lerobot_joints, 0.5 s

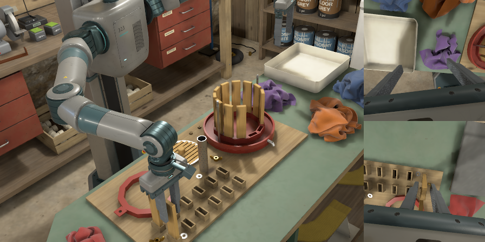R joints 95 56 -94 56 -88 91 14, 678 -610 135, 0 0 -100, -25 -97 0, 34. L joints 109 45 -97 83 102 -97 38, 666 339 257, 0 0 -100, 0 -100 0, 128. Torso joints 654. Base. Camera 1143 -1193 967, -46 68 -58, 86 51 -9
{"right_j1.pos": 94.7, "right_j2.pos": 55.8, "right_j3.pos": -94.3, "right_j4.pos": 55.6, "right_j5.pos": -87.5, "right_j6.pos": 91.0, "right_j7.pos": 14.4, "right_grip.pos": 27, "left_j1.pos": 108.5, "left_j2.pos": 45.2, "left_j3.pos": -97.3, "left_j4.pos": 83.4, "left_j5.pos": 102.2, "left_j6.pos": -97.3, "left_j7.pos": 38.2, "left_grip.pos": 100, "t1.pos": 654.1, "forward.pos": 0.0, "left.pos": 0.0, "turn_left.pos": 0.0}

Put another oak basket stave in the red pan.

{"right_j1.pos": 94.7, "right_j2.pos": 55.8, "right_j3.pos": -94.2, "right_j4.pos": 55.8, "right_j5.pos": -87.5, "right_j6.pos": 91.1, "right_j7.pos": 14.6, "right_grip.pos": 0, "left_j1.pos": 108.5, "left_j2.pos": 45.2, "left_j3.pos": -97.3, "left_j4.pos": 83.4, "left_j5.pos": 102.2, "left_j6.pos": -97.3, "left_j7.pos": 38.2, "left_grip.pos": 100, "t1.pos": 654.1, "forward.pos": 0.0, "left.pos": 0.0, "turn_left.pos": 0.0}
